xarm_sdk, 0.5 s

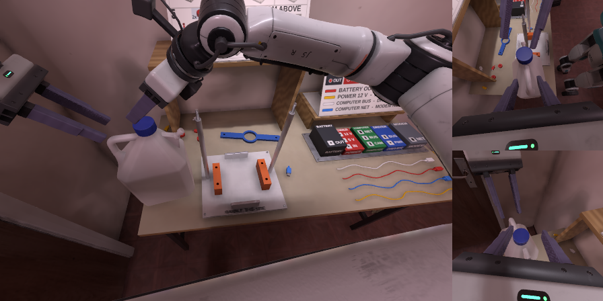R 501 105 368, 36 65 -67, 88 -48 0, 75. L 487 215 333, 3 -58 -82, -100 -6 0, 50. Base. Head -11 52. Camera 144 -15 613, 61 -12 -78, -20 -98 0
right.set_servo_cartesian([501.4, 104.8, 367.9, 179.8, -48.1, 61.4])
right.set_gripper_position(500)
left.set_servo_cartesian([487.1, 215.3, 333.0, 179.7, -35.3, -86.3])
left.set_gripper_position(330)
base.move(0.0, 0.0, 0.0)
head.move(-11.4, 51.6)

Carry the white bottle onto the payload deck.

right.set_servo_cartesian([485.5, 108.9, 365.2, 180.0, -49.1, 42.7])
left.set_servo_cartesian([487.1, 215.4, 332.8, 179.6, -35.2, -86.3])
base.move(0.0, -0.2, 0.0)
